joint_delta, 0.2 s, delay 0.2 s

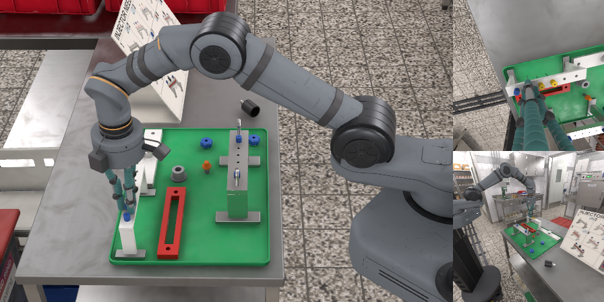R joints -26 -3 52 73 -17 63 -58, 603 294 106, 1 0 -100, 94 -34 1, 12. Torso joints 861. Camera -260 906 1090, 53 -56 -63, -74 -67 -3

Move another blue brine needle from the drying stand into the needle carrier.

R504495448461463611465496
